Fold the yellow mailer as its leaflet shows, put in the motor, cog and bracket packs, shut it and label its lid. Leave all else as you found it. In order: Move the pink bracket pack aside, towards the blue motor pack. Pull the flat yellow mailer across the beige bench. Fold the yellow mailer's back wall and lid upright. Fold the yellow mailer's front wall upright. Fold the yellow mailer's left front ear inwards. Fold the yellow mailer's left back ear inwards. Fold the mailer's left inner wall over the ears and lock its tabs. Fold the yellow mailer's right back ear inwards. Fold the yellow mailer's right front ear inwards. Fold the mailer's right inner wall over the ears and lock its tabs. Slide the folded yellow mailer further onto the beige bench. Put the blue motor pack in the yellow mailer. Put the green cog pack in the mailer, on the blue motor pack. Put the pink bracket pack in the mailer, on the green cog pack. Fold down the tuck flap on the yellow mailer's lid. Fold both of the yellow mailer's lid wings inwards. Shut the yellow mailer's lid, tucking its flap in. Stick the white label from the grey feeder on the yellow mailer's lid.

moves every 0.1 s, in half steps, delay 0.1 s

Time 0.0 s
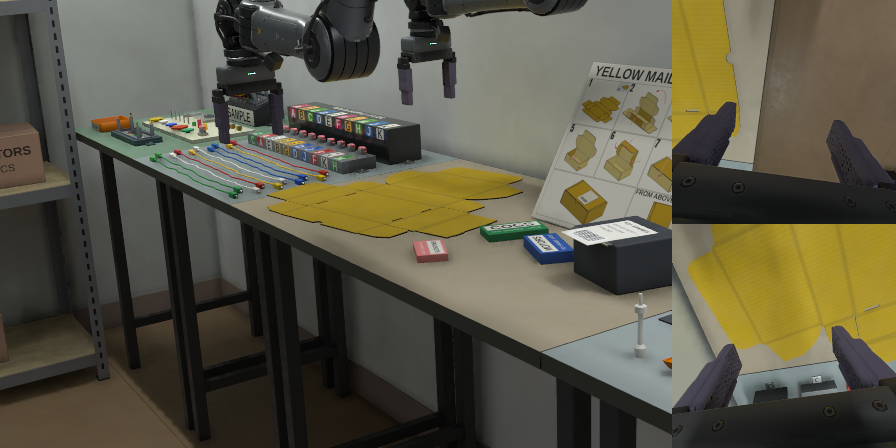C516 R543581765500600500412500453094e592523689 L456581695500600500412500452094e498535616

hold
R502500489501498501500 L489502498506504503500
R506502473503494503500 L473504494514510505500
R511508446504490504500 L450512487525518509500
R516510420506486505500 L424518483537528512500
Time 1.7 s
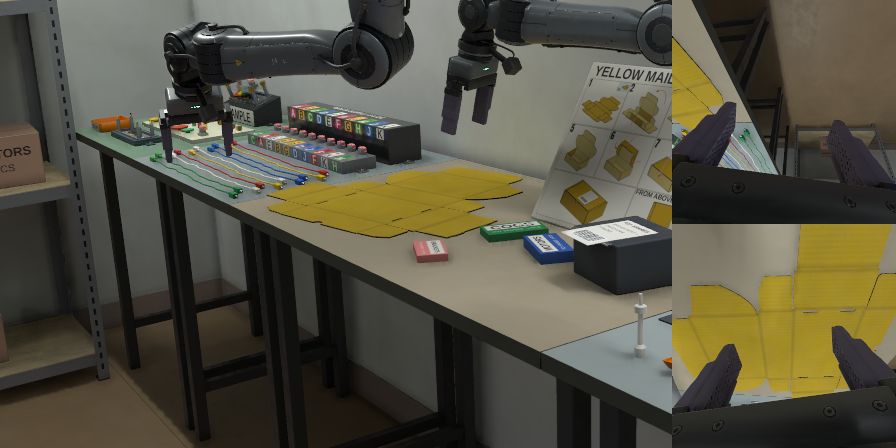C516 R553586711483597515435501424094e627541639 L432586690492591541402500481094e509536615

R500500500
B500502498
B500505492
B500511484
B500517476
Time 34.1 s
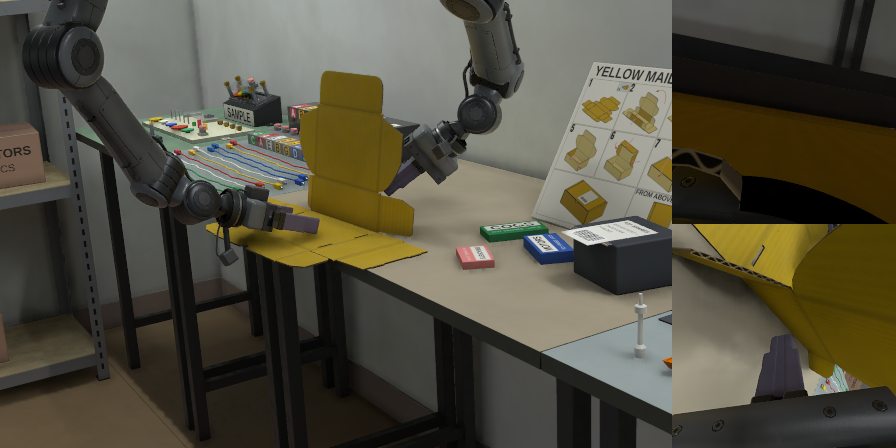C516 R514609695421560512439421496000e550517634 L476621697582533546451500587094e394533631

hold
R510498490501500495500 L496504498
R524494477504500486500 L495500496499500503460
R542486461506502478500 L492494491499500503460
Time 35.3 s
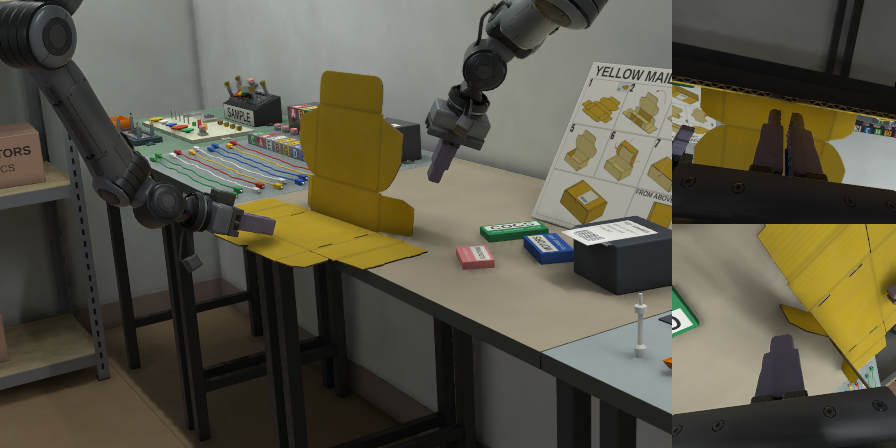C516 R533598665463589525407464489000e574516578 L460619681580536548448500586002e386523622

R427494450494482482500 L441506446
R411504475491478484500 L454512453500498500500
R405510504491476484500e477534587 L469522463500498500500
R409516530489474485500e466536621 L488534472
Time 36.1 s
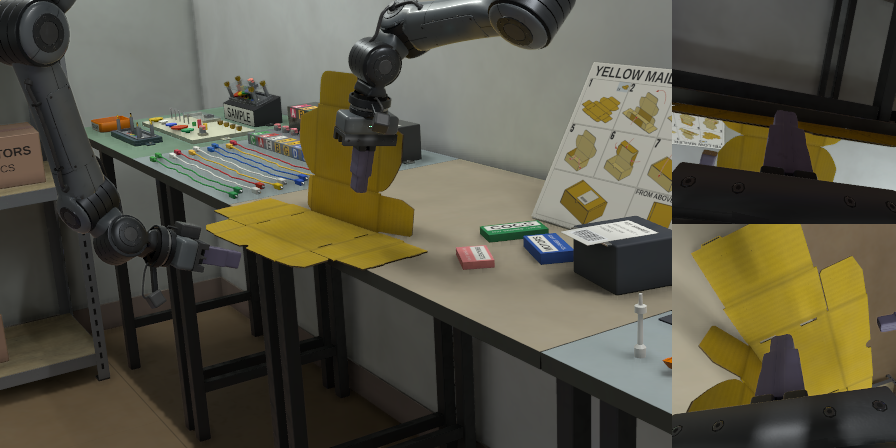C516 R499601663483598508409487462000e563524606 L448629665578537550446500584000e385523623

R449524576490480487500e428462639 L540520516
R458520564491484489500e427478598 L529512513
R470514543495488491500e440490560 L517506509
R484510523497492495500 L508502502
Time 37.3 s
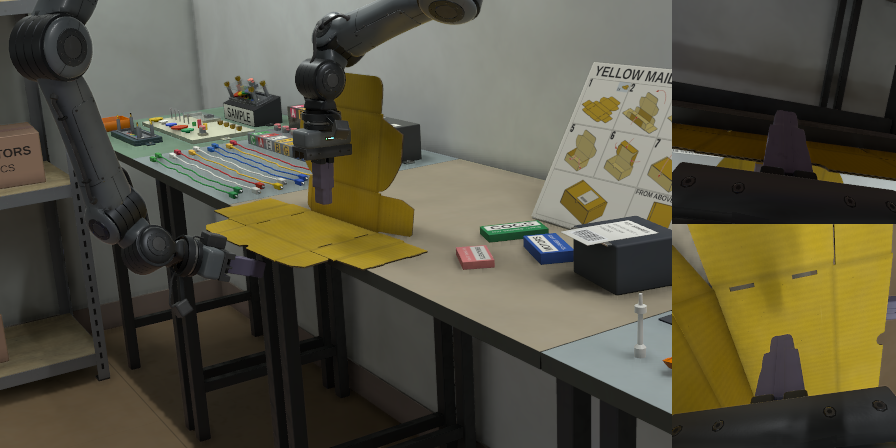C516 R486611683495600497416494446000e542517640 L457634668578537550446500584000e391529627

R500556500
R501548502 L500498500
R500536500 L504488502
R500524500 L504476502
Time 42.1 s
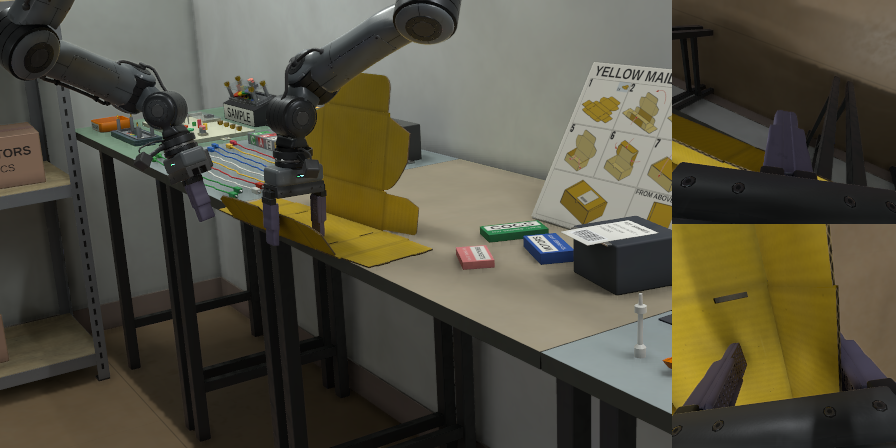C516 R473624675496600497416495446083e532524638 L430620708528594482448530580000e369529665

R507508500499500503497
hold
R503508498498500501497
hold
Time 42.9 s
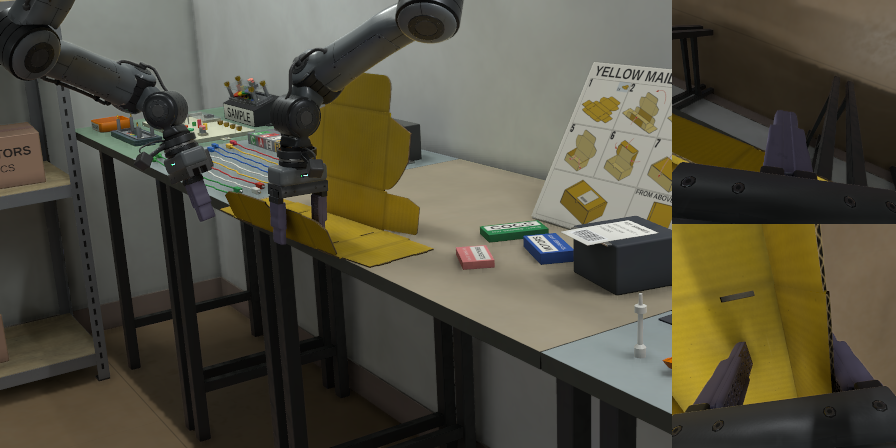C516 R475624676496600498416495446068e533524638 L430620709528594482448530580000e369529665

R499506494498500504497
hold
R497506495497500502497
hold
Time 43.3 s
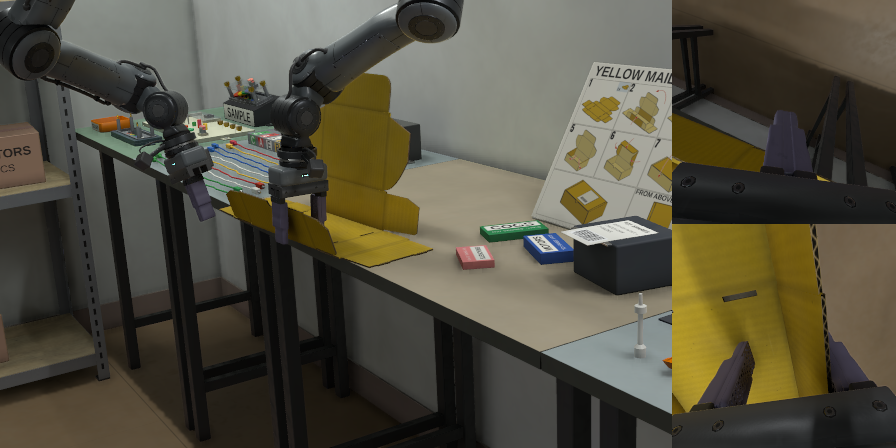C516 R475624676496600498416495446065e533524638 L430620709528594482448530580000e369529665

R496506493498500504497
hold
R496506493498500504497
hold
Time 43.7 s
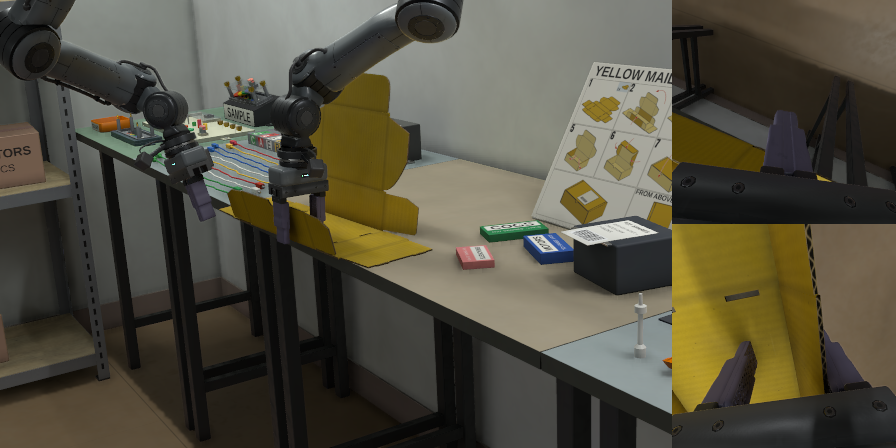C516 R475624676496600498416495446058e533524638 L430620709528594482448530580000e369529665

R496506493498500504497
hold
R496506493497500502497
R497506495
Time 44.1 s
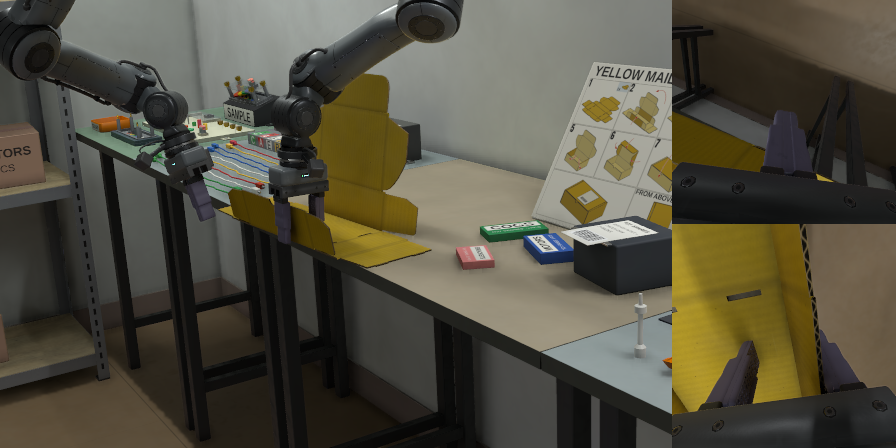C516 R475624676496600498416495446056e533524638 L430620709528594482448530580000e369529665

R499506494499500503497
R500506496
R502506496498500504497
R504506500e503494505
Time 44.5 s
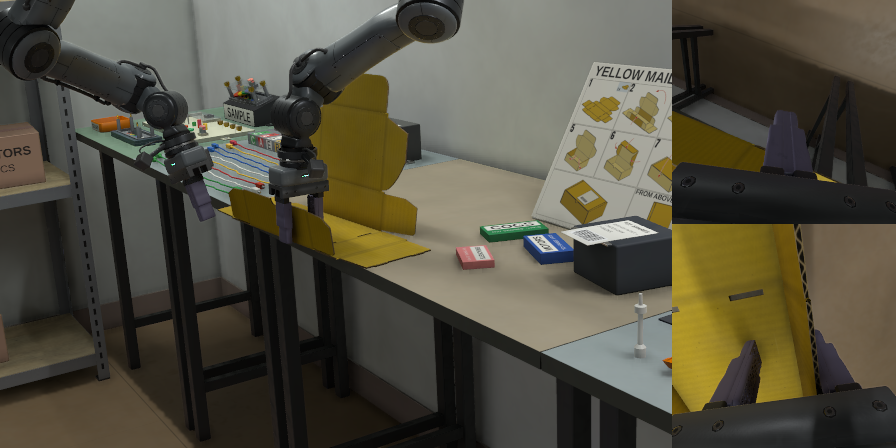C516 R475624676496600498416496446048e533524638 L430620709528594482448530580000e369529665

R507506500497500502497
R508506502
R507506500498500501497
hold
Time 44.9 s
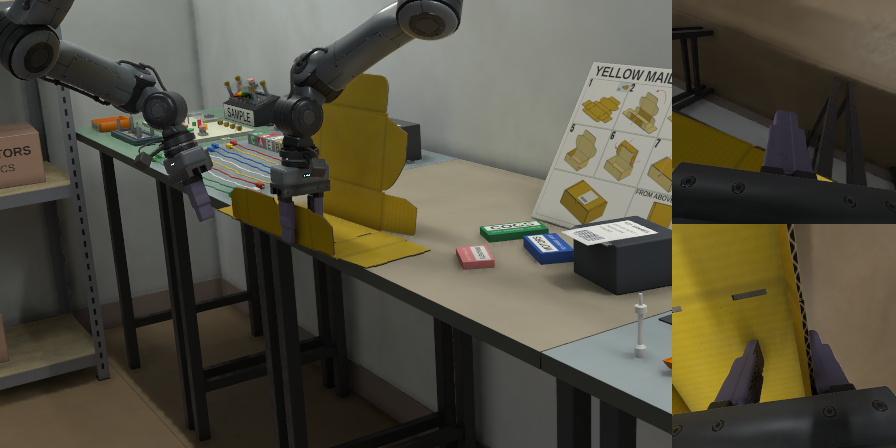C516 R475624676495600497416495446045e533523639 L430620708528594482448530580000e369529665

R504506500498500501497
hold
R503506498498500501497
hold
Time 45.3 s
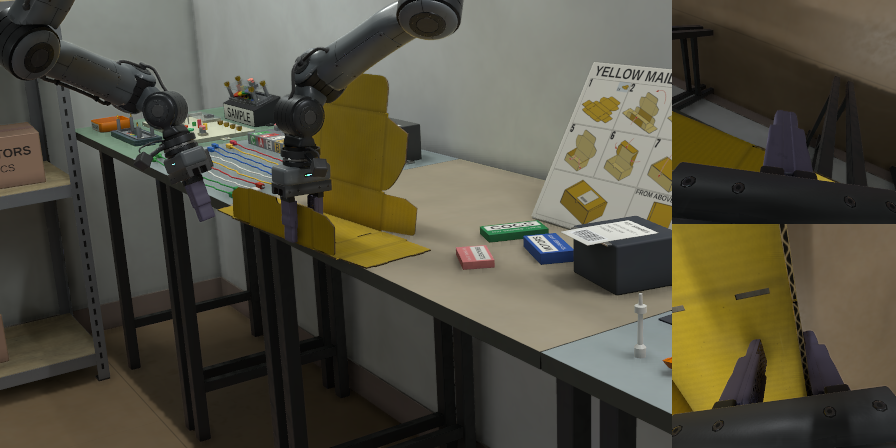C516 R476624677496600497416495446038e533522639 L430620709528594482448530580000e369529665

R501506497499500503497
hold
R501506497498500501500
hold
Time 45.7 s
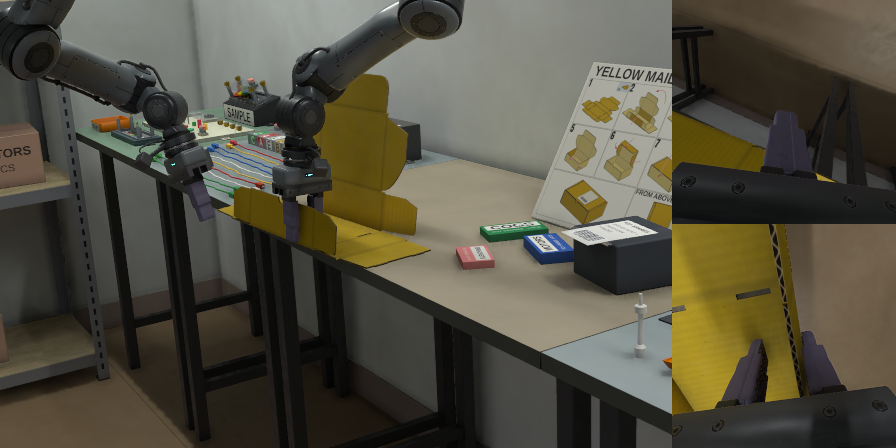C516 R476624677495600498416495446037e534522639 L430620709528594482448530580000e369529665

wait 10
R503506498
hold
R507506500
R508506502
R511506503500500500497
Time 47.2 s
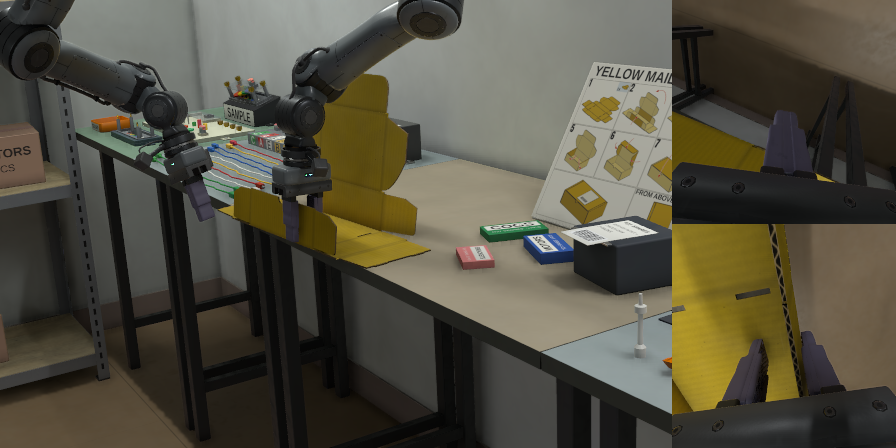C516 R476624677495600497416494446036e534522639 L430620708528594482448530580000e369529665

R511506503
R510506501
R508506502
R505506501498500501497
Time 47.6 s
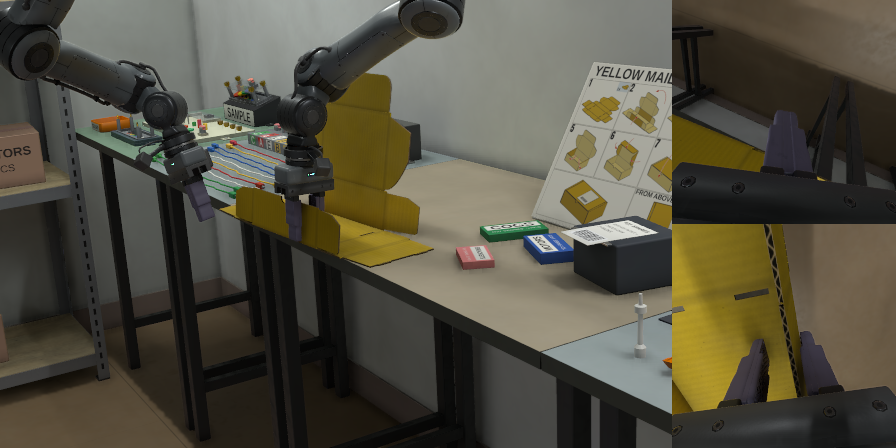C516 R477624678495600497416495446033e534522639 L430620708528594482448530580000e369529665

R504506500
R502506499498502501497
hold
R501506497500500500497
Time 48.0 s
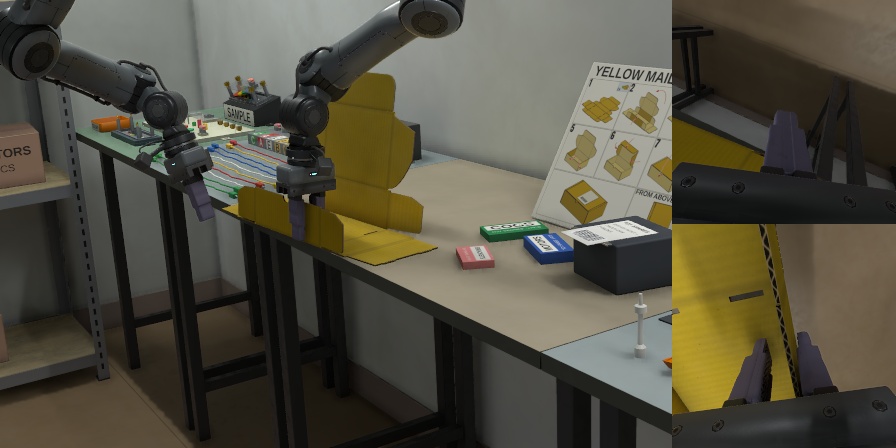C516 R478624678495600497416494446029e534522639 L430620709528594482448530580000e369529665

hold
R501506497499500503497
hold
hold
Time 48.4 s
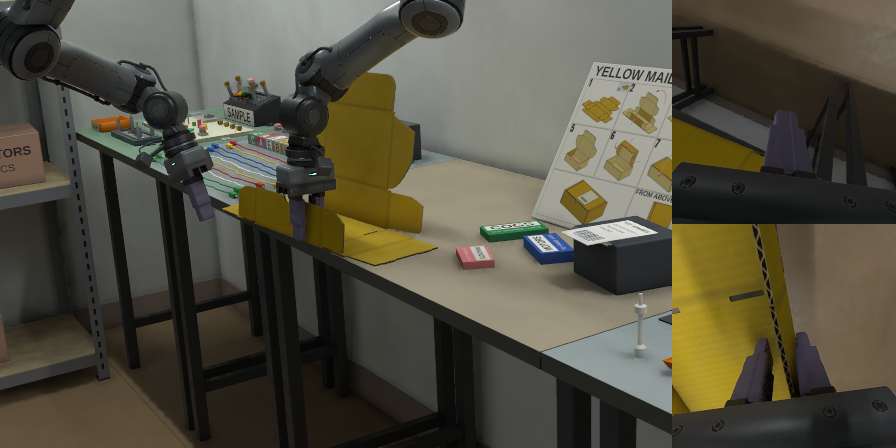C516 R478624678496600498416495446026e534522639 L430620709528594482448530580000e369529665

hold
hold
R501504497
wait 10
R501504497498502501497
hold
hold
hold
hold
hold
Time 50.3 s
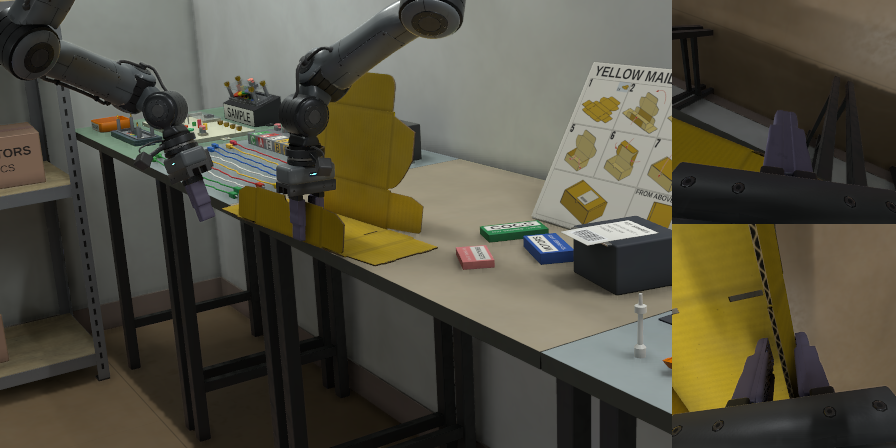C516 R478624678495600497416495446024e534522639 L430620709528594482448530580000e369529665

hold
R503506498
hold
R503504498500500500497
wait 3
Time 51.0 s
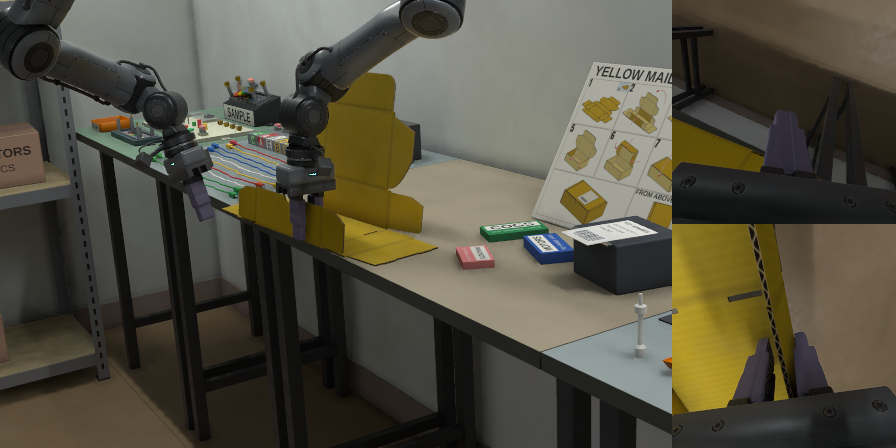C516 R478624678495600497416495446023e534522639 L430620709528594482448530580000e369529665

hold
hold
R504506500498502501497
hold
R504506500
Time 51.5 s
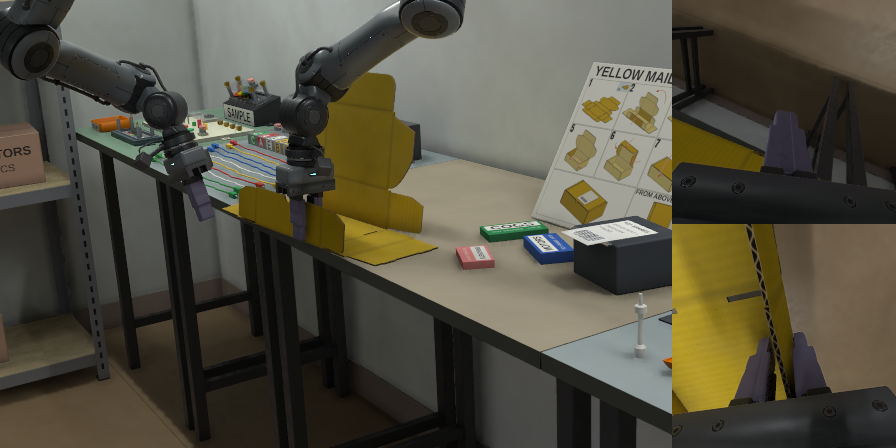C516 R478624678495600497416494446021e534522639 L430620708528594482448530580000e369529665

R504504500500500500497
hold
R502506499500500500497
hold
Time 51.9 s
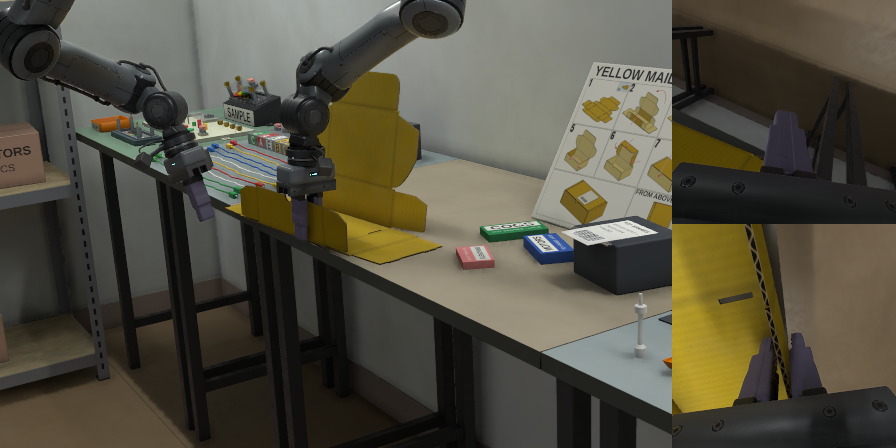C516 R478624678495600497416494446017e534522639 L430620708528594482448530580000e369529665

R501504497498502501497
hold
R500504496498500501497
hold
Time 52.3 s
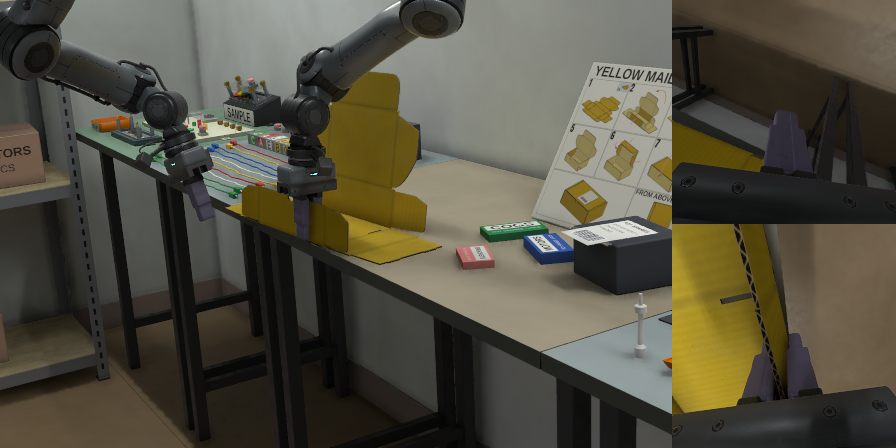C516 R478624678495600497416495446013e534522639 L430620709528594482448530580000e369529665

hold
R500504496498500501497
hold
R501504497498502501497
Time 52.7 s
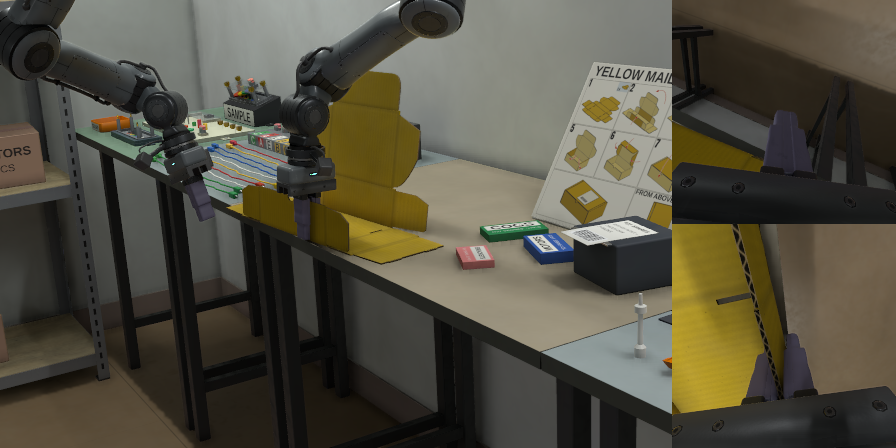C516 R478624678495600497416495446008e534522639 L430620709528594482448530580000e369529665

hold
hold
R502504499
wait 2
R504504500
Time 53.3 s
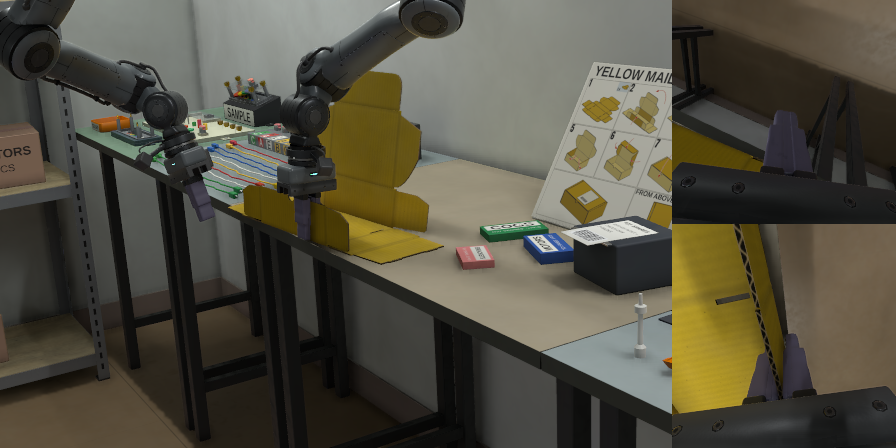C516 R478624678495600497416494446007e534522639 L430620708528594482448530580000e369529665

hold
R505504501
R504504500500500500500
R504504500
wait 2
R502504499
R501504497502500499500
R497504495502500496500
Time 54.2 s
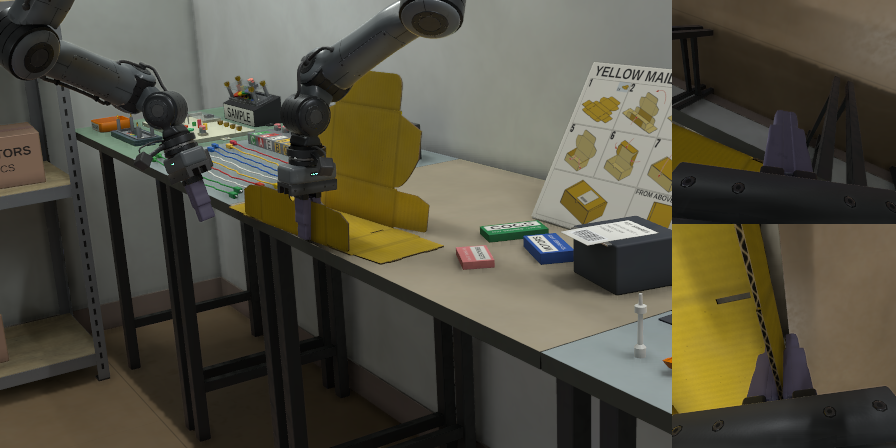C516 R478624678495600497416494446007e534522639 L430620708528594482448530580000e369529665

R493504492504500495500
R490504490504500495500
R487504489502500496500
R489504493501500497500
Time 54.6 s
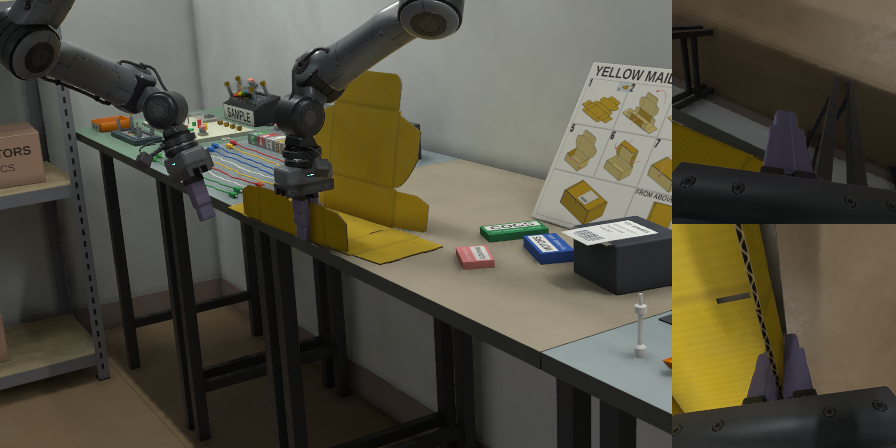C516 R478624678499600499416498446007e533523639 L430620709528594482448530580000e369529665

R492504493
R495504496500498500500
hold
hold
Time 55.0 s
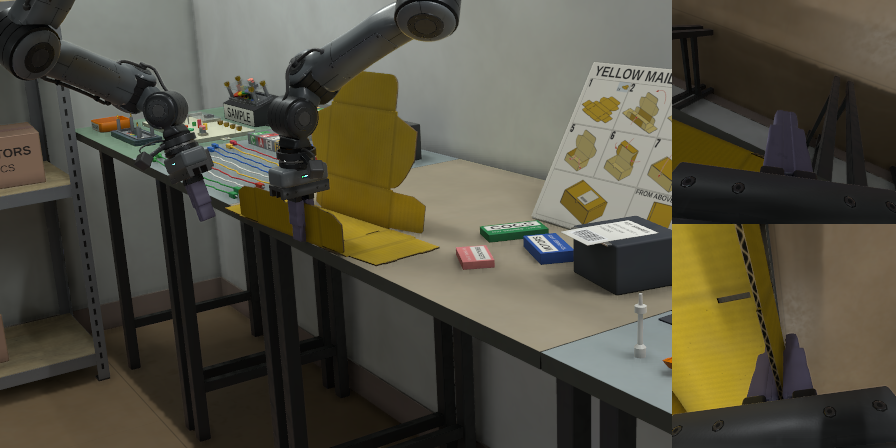C516 R476624677501600501416501445007e532523639 L430620709528594482448530580000e369529665

L506502506
L514504513501500502500
R498504497 L526504522
L539506531
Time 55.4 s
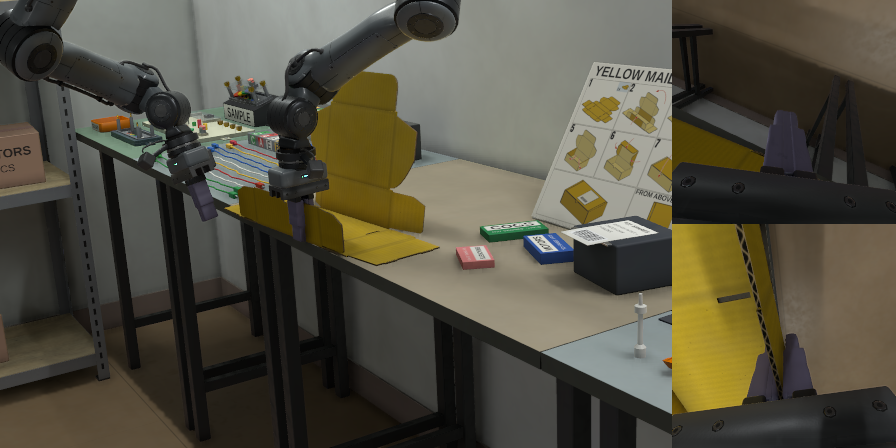C516 R476624677501600501416501445007e532523639 L431621710528594483448530580000e370530666

L547506537498500501500
L550504538498500504500
L554502538498502504500
L559502533496502505500e541512566
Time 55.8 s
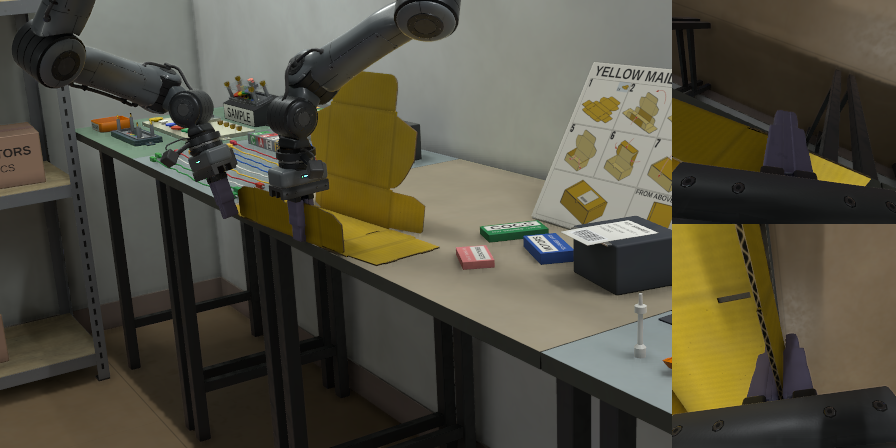C516 R476624677501600501416501445007e532523639 L442622718527595482448530580000e378535676

L562502519497502506500e541510559
L565500504497502506500e542510548
L565500481495502507500e538508538
L557500467496504509500e535506533
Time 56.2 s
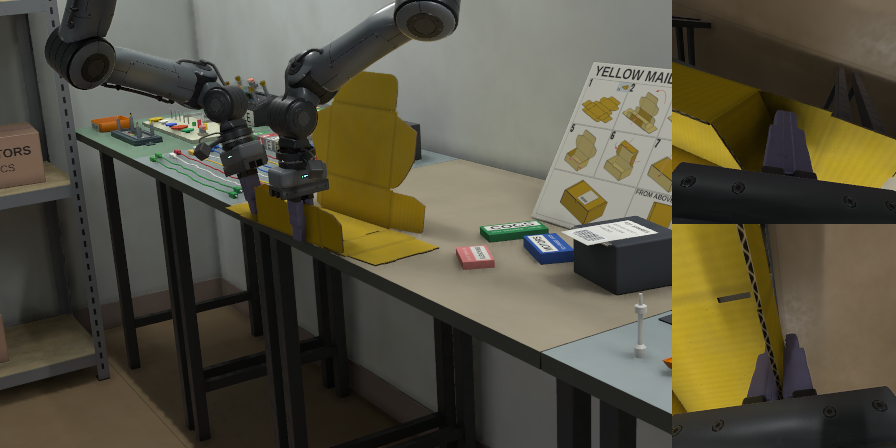C516 R476624677501600501416501446007e532523639 L456622722522595479448530580000e387538689

L543502454495504512500e529504527
L527502452494504513500e524502525
L514500457495504512500e516498523
L502500464497502511500e509494523
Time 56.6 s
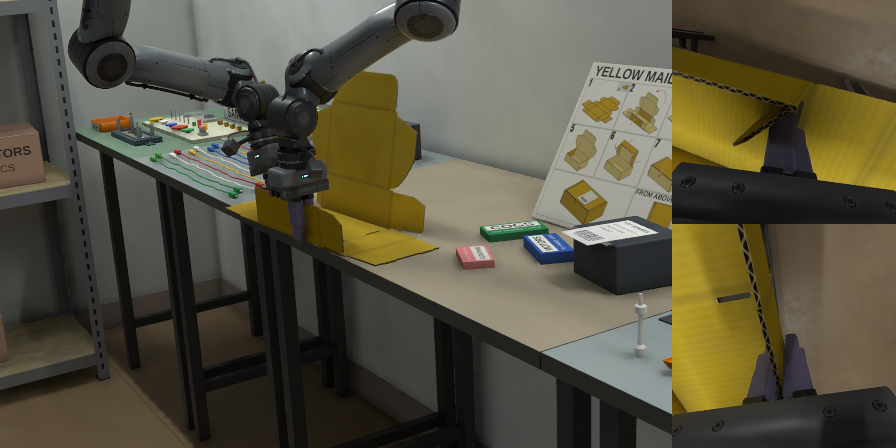C516 R476624677501600501416501446007e532523639 L466623713513596475448528581000e394539695

L496500470496502509500e506494518
L493498476497502506500e504496511
L493500483499502505500e502496511
L495500491e500496512
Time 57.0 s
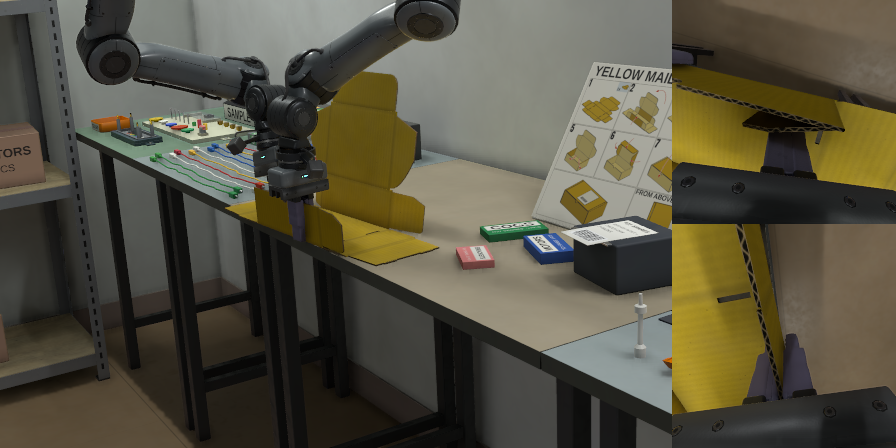C516 R476624677501600501416501445007e532523639 L466622707505596473447526581000e396538699

L500500496e500498507
L500500500
L501500506499500498500
L501500518501498495500e489490513
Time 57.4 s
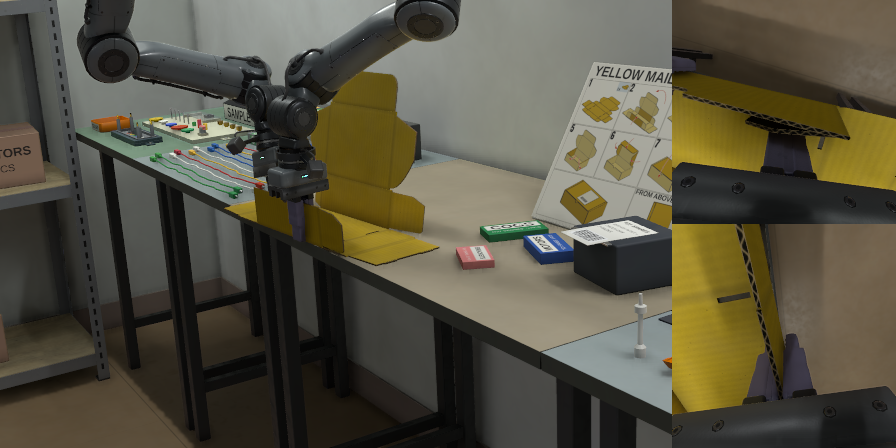C516 R476624677501600501416501445007e532523639 L465622706504596473447525581000e395537701

L499502538504496486500
L490502554503496482500
L477500560503494482500
L469498562506494483500
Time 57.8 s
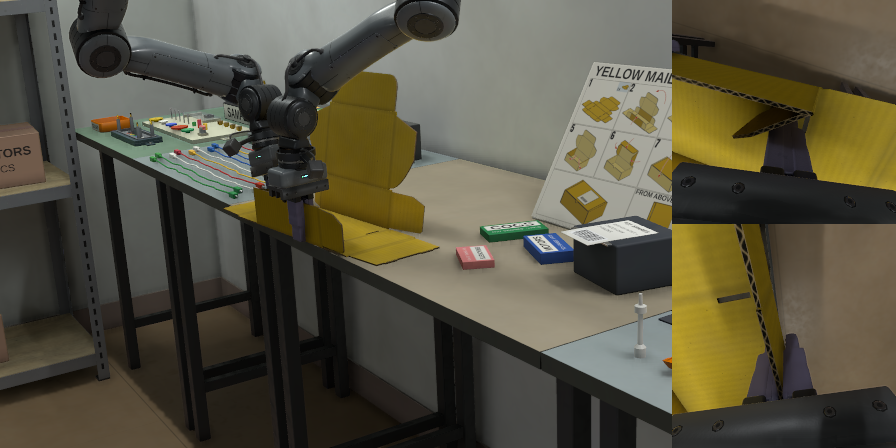C516 R476624677501600501417501445007e532523639 L465623712511596474448528581000e391534703

L475498568503496485500
L493496576496496486500
L522494586492496486500
L544496588489496485500
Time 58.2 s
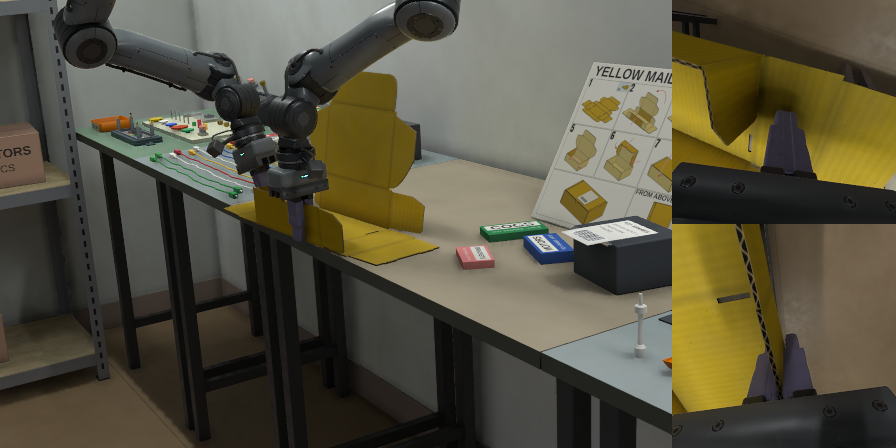C516 R476624677501600501417501445007e532523639 L460622729526594476449534579000e386530707

L562498587488496484500
L570498580488496484500
L576498560487496482500
L574500536484496481500
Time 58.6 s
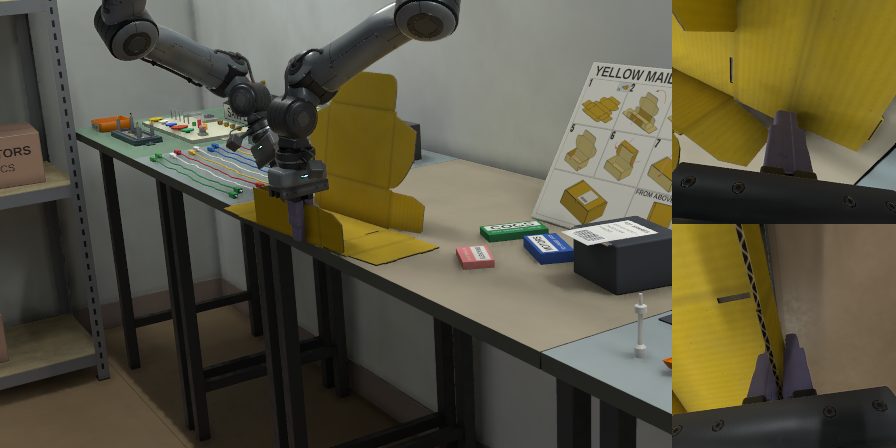C516 R476624677501600501417501445007e532523639 L473621748538587469451547574000e404529719

L554502506485496483500
L530502480490496487500e518498503
L491504464496496493500
L462502459502498499500
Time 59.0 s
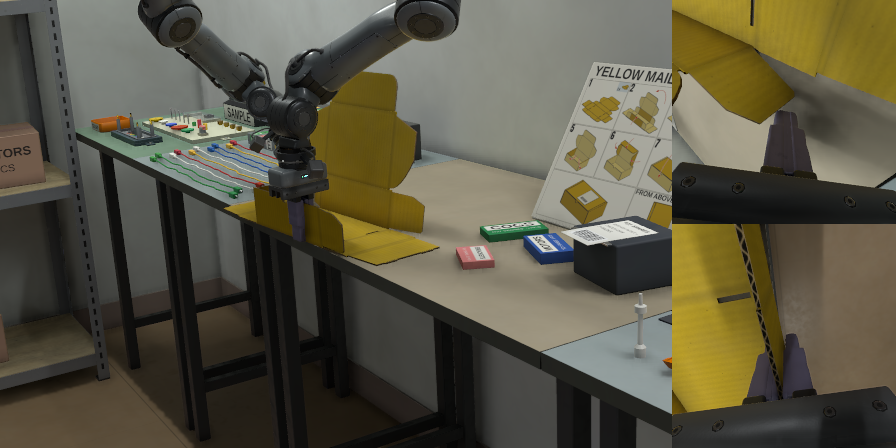C516 R476624677501600501417501445007e532523639 L486621751550578462457560567000e420526726

L446506446506500506500
R501504502500500500500 L447508441511502512500
R501504502 L459510434518504519500
L474508432527504526500
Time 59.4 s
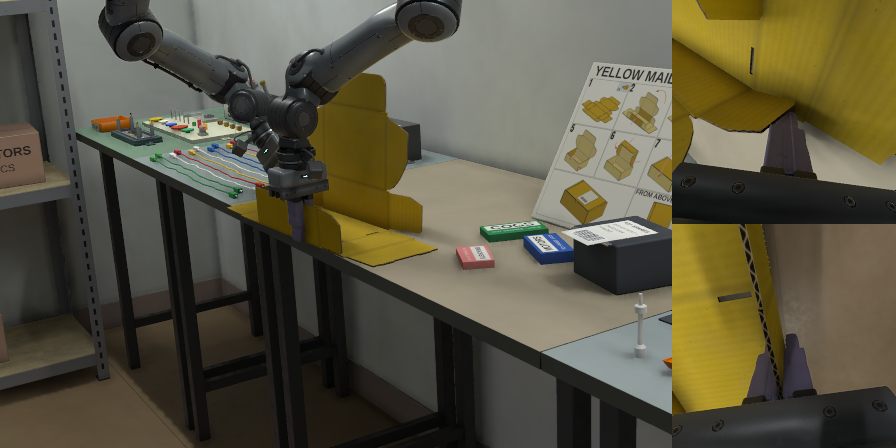C516 R476624676500600501416501446007e533523638 L476621742547581466455555570000e401530716

L492506431528502525500
L504504431526500522500
L518502439522500515500
L527500452517500506500
